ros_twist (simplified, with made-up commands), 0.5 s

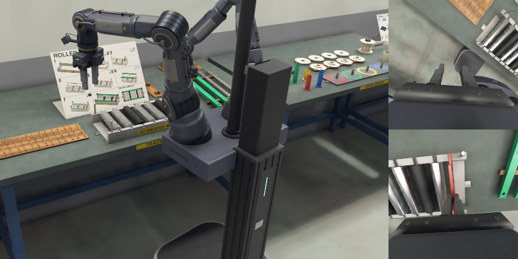R 373 -95 114, 0 0 -100, -18 -98 0, 5. L 268 448 332, 0 -1 -100, 35 -94 0, 43. Base. Camera -1012 1174 981, 62 -61 -49, -67 -74 6

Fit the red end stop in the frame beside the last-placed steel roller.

right_twist: {linear: {x: 0.001, y: 0.001, z: -0.050}, angular: {x: 0.00, y: 0.00, z: 0.01}}
right_gripper: {position: 0.000}
left_twist: {linear: {x: 0.001, y: 0.000, z: 0.000}, angular: {x: 0.00, y: 0.00, z: 0.00}}
left_gripper: {position: 0.043}
cmd_vel: {linear: {x: 0.000, y: 0.000}, angular: {z: 0.000}}
